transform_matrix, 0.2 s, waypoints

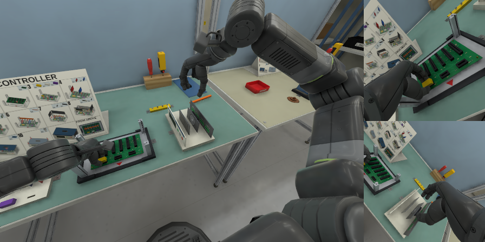R 440 -220 272, 0 0 -100, 94 34 0, 46, tips 15 16 124, 24 77 125, 6 78 125, -10 40 66, -21 40 60. L 447 151 40, 1 0 -100, -100 1 -1, 10, tips 14 -32 124, 24 -57 124, 6 -58 125, -10 -43 56, -22 -42 51. Base. Camera 96 -33 505, 65 -29 -70, -38 -92 2
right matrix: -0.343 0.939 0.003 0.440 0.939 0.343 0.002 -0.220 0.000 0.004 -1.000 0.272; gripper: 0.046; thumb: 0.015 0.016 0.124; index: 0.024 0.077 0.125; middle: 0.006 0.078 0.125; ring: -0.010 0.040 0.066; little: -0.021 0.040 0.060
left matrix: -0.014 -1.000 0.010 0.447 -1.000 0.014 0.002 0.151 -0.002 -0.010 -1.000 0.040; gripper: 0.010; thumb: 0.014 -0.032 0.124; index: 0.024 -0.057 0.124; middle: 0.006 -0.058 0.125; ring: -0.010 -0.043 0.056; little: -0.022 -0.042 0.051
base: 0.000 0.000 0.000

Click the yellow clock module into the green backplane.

right matrix: -0.343 0.939 0.001 0.440 0.939 0.343 0.002 -0.220 0.002 0.002 -1.000 0.271; thumb: 0.015 0.017 0.124
left matrix: -0.014 -1.000 -0.004 0.444 -1.000 0.014 0.007 0.152 -0.007 0.004 -1.000 0.030; gripper: 0.000; thumb: 0.017 -0.055 0.116; index: 0.022 -0.047 0.121; middle: 0.006 -0.047 0.120; ring: -0.010 -0.042 0.056; little: -0.021 -0.041 0.051
